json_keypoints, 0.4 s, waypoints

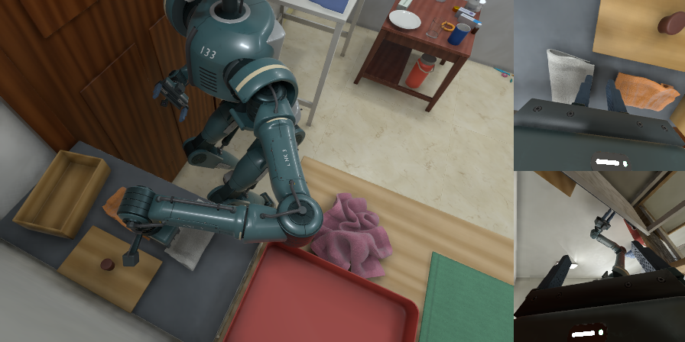R 226 -110 775, 43 86 27, -45 47 -76, 110. L 408 352 841, 3 -3 -100, 57 -82 4, 26. Base. Camera 335 647 1567, -28 -42 -86, -87 49 5
{"right": {"points": [175.0, -213.4, 742.2, 255.5, -140.3, 824.7, 197.1, -79.7, 725.7]}, "left": {"points": [405.0, 356.0, 961.4, 421.8, 333.4, 842.4, 395.2, 371.3, 840.5]}, "base": [0.0, 0.0, 0.000]}

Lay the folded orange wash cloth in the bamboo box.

{"right": {"points": [175.2, -213.6, 742.3, 255.7, -140.6, 824.9, 197.3, -79.9, 725.8]}, "left": {"points": [401.6, 307.0, 940.3, 429.7, 265.2, 825.8, 391.5, 323.7, 816.7]}, "base": [0.1, 0.0, 0.000]}
